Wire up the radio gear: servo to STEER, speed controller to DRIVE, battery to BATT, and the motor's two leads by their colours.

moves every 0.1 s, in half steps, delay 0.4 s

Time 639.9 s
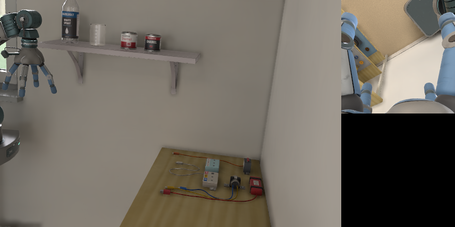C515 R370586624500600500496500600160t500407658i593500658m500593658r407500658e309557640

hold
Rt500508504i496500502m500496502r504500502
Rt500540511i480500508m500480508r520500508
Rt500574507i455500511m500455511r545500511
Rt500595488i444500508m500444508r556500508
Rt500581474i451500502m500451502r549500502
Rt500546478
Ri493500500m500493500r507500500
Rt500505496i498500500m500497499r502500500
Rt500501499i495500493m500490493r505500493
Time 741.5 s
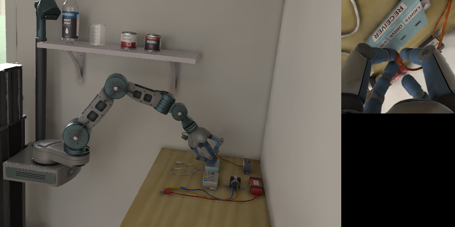C515 R561655655565576498575435490020t500482657i518500660m500521624r489500656e450582652

Rr502500502
hold
Rr504500500
Rr505500498
Rr505500496
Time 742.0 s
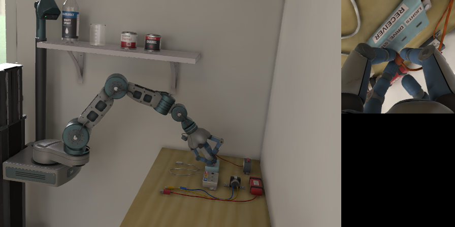C515 R561656655565576497575435490020t500482657i517500659m500521624r487500658e451582652

hold
R500500500
R500494500
R500492498
R500490500
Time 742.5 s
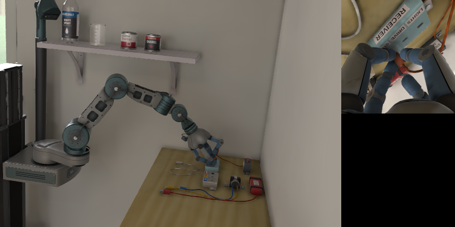C515 R561656655565576497575435490020t500482657i518500659m500521624r488500658e451582652

R500492500
hold
hold
hold
Ri490500496r501500500
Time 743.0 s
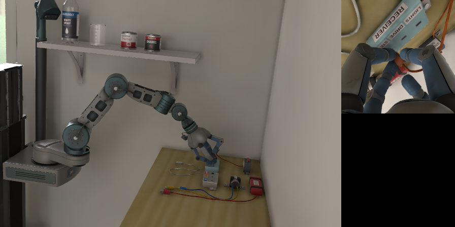C515 R561655655565576498575435490020t500482657i518500659m500521624r488500658e450582652

Ri486500495r502500499
Ri485500494r503500499
Ri485500493r507500497
Ri485500492r512500494
Rr517500491
hold
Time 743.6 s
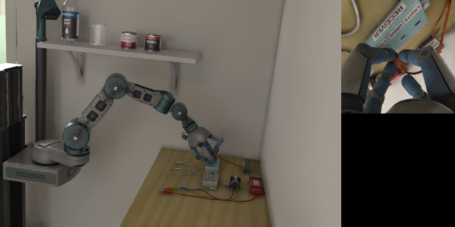C515 R561655655565576497575435490020t500482657i512500658m500521624r484500660e450582652

hold
Ri501500499r508500496
Rr512500494
Rr516500492
Ri495500497r516500492
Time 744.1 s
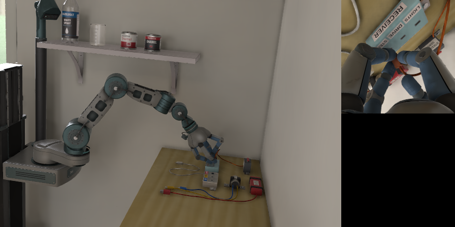C515 R561655655565576497575435490020t500482657i511500658m500521624r484500659e450582652

Ri488500495r515500493
Ri484500493r512500494
Ri493500498r497500500
Ri489500498r496500499
Rr494500499
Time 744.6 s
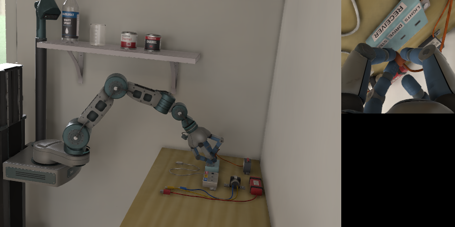C515 R561655655565576497575435490020t500482657i519500660m500521624r490500657e450582652

Ri489500497r499500498
Ri486500494r505500497
Ri486500493r513500495
Ri488500493r512500497
hold
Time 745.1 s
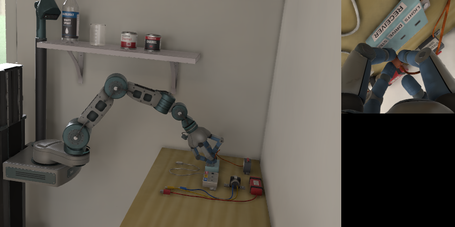C515 R561655655565576497575435490020t500482657i511500659m500521624r481500658e450582652

hold
hold
Ri501500499r504500497
Ri502500499r507500496
Ri502500498r508500495
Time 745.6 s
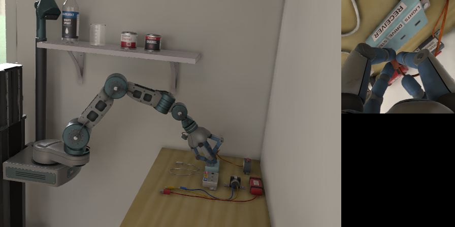C515 R561655655565576497575435490020t500482657i509500658m500521624r480500660e450582652

Ri499500497r510500494
Ri495500497r510500494
Ri490500497r509500496
hold
hold
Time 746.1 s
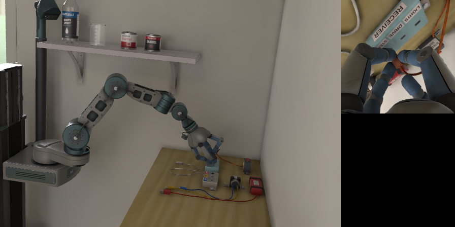C515 R561655655565576497575435490020t500482657i514500658m500521624r484500657e450582652

hold
Rt500503500i493500497r499500502
Ri490500496
Ri487500495
Ri487500494r504500499
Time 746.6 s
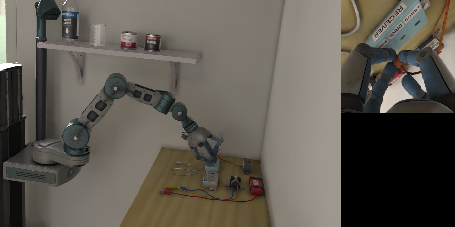C515 R561655655565576497575435490020t500482657i513500659m500521624r484500657e450582652

Rr509500496
Rt500501501i490500494r513500494
hold
hold
hold
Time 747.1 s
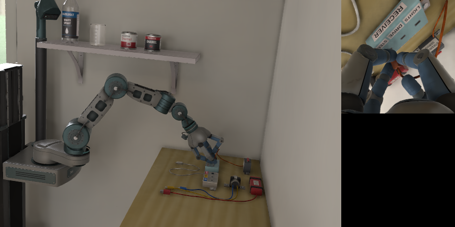C515 R561655655565576497575435490018t500484657i508500658m500521624r479500660e450582652

Rt500500498i502500500r510500496
Rt500499497i502500499
Rt500499497i502500499
Rt500499499i497500497r508500497
Rt500500501i492500496r507500497
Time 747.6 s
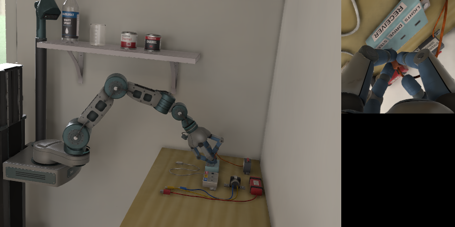C515 R561655655565576497575435490017t500484658i510500658m500521624r481500659e450582652

Rt500501502i487500494r507500497
hold
hold
Ri495500499
Ri492500499
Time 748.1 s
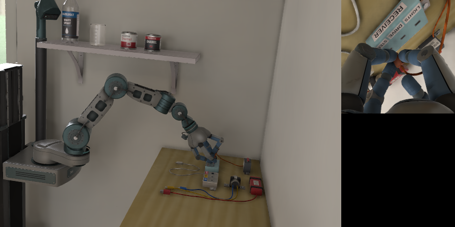C515 R561655655565576497575435490018t500484657i514500658m500521624r485500658e450582652

Rt500500501
Ri489500497
Ri485500493r509500496
R500500500502500500500t500500499i485500492
R498502500507504505500
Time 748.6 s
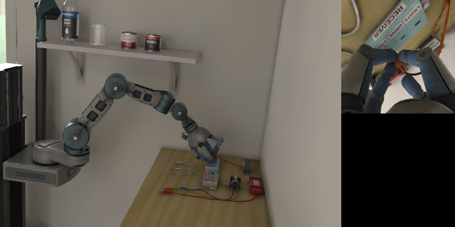C515 R561655655565576497575435490018t500484658i513500660m500521624r484500659e450582652

R496504500511506509500
R500504502509502507500
R502504500
R504502498502500500500
R502502498
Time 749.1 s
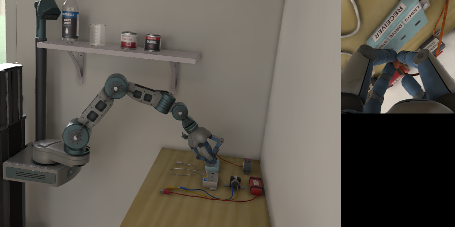C515 R560655655562578499577438485018t500484657i510500659m500521624r482500660e451582652

R502502498
R500504498
R500506500
R500506500
hold
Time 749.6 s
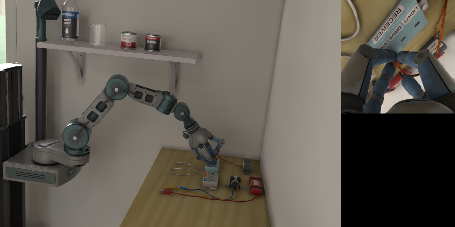C515 R561656655562579501578439484018t500484657i510500659m500521624r482500660e452583651

hold
R500506502496504500500i499500498
R500506504490510499500t500500501i501500498
R499506506488512497500i501500498
R499506508488512497500i496500496
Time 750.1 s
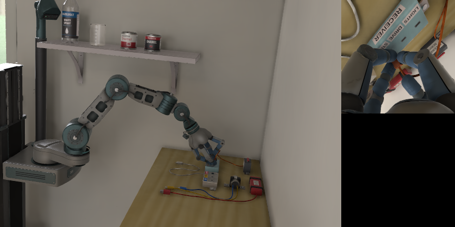C515 R561656655562579501578439484017t500484657i510500659m500521624r482500660e452583651

R500506504i490500495
R500508504i485500493r508500497
hold
hold
Rt500500499i494500499
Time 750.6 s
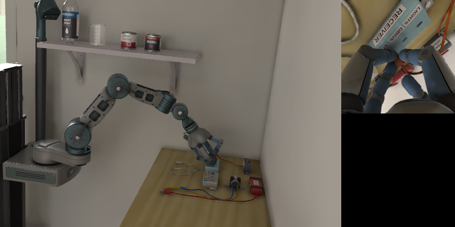C515 R561657656563577489575436482018t500484658i515500658m500521624r486500658e452583657

R500506504i491500499
R500506504500500502500t500500498i492500499
R502506502501500510500t500500499i489500497
R502504498502500520500i484500493
R504504496505500530500t500500501i484500492
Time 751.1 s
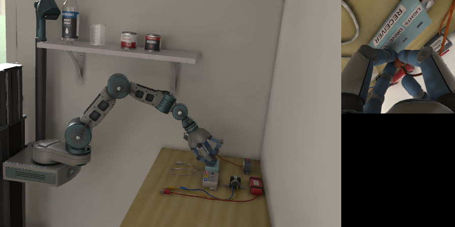C515 R561657656563577489575436482018t500484657i514500660m500521624r486500659e452583657

R504504496505500534500
R504506498505500534500
R502506500505500532500
R502506500502500520500
hold
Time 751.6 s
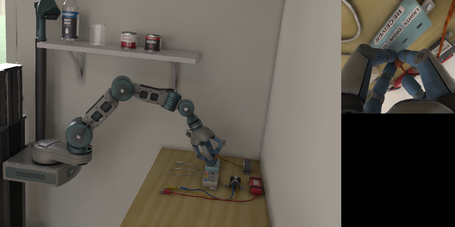C515 R561656656549587491585451481018t500484657i512500660m500521624r484500659e459587658

R498508500500500500500
R498508498
hold
Ri498500498
Ri499500498
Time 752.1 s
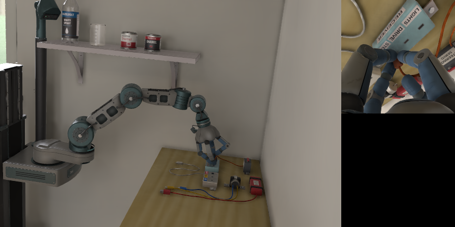C515 R562656656537593493590462480018t500484657i511500660m500521624r483500660e466593659

R498508500i500500498
R498510502i496500497
R498510504500500502500i491500494
R498512504i485500492
R499514506
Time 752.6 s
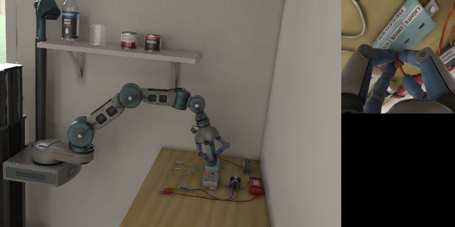C515 R561657655537593493590462480018t500484657i515500660m500521624r486500659e465593659

R499514506
hold
R498514504
hold
Ri496500500
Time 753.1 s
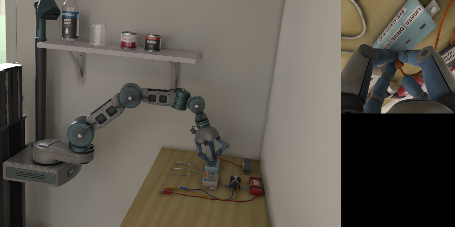C515 R561657655537592493590462480018t500484657i513500658m500521624r485500659e465592659

Ri493500500
R500516504i492500499
R500516504i490500497
R500520502i486500494
R500522500i483500491
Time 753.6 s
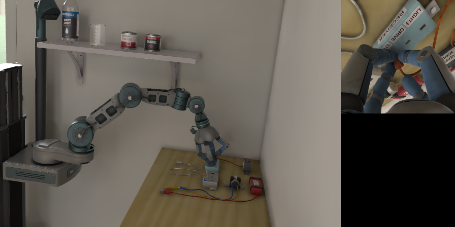C515 R561657655537593493590462480017t500484657i514500659m500521624r486500659e465593659

R502522500
R502522502
Ri497500497
R500520502t500498501
Rt500497502i497500497
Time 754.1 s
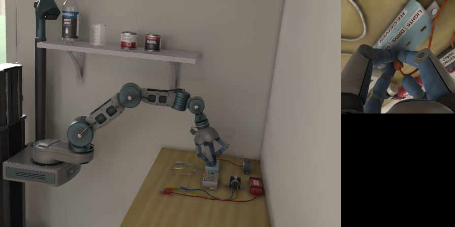C515 R561658656537592493590462480017t500485657i511500659m500521624r484500659e465593659

Rt500496503i493500495
Rt500494504i490500495
R502514502t500492504i487500494
R502510502
R502506502
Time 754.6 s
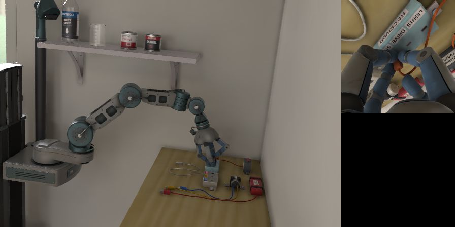C515 R561658655537593493590462480016t500486657i513500658m500521624r484500659e465593659

R500502502
hold
Rt500499499i496500499
Rt500498498i494500498
Ri491500497
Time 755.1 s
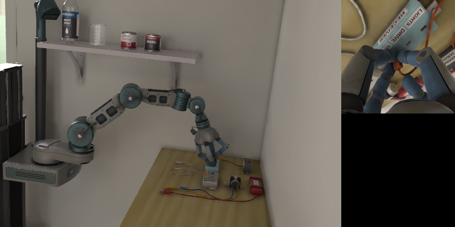C515 R561658655537593493591463480017t500485658i512500658m500521624r484500660e466593659

Rt500499500i487500495
Rt500501501i485500493
R500502500i483500491
R500500498
hold
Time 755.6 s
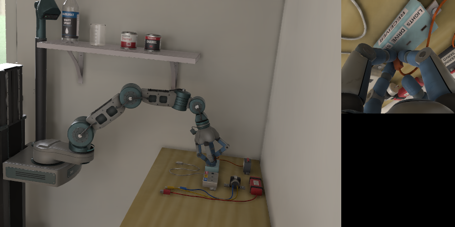C515 R561658655537593493591463480019t500483656i513500659m500521624r484500659e466593659

hold
Ri508500500r492500500
hold
Ri508500500r492500500
Rr498500498
